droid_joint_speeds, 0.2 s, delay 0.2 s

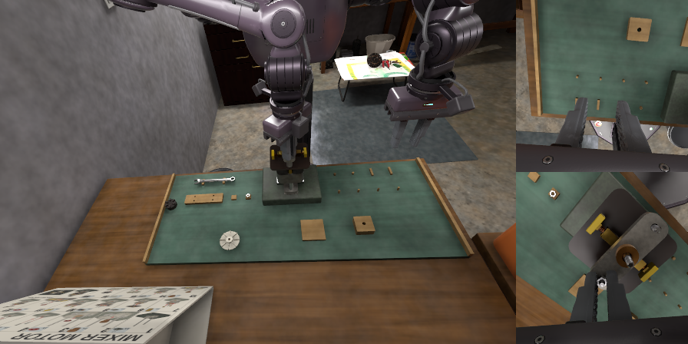R joints 114 16 -111 104 -71 18 128, 435 -25 195, 0 0 -100, -75 66 0, 9. L joints 130 46 -128 113 -72 21 -27, 451 227 230, 0 0 -100, 3 -100 0, 30. Torso joints 750. Base. Camera 879 -22 623, -66 -13 -74, -6 99 -13

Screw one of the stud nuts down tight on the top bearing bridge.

[-0.06, 0.03, 0.07, -0.01, -0.06, -0.04, 0.87, 0.78, 0.00, -0.01, 0.00, 0.00, 0.00, 0.00, 0.00, 0.73, 0.000, 0.000, 0.000, 0.00]
